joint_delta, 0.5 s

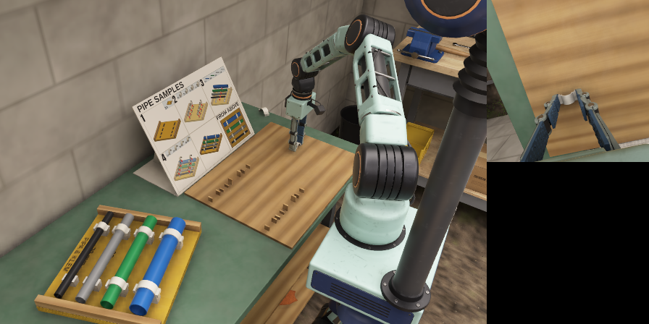R joints 66 63 23 73 -28 49 -32, 402 -479 33, 0 0 -100, 6 100 0, 38. Torso joints 432. Base. Camera -70 749 943, 38 -69 -61, -87 -50 2

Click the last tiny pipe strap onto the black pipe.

R508467524520490522504491 T501
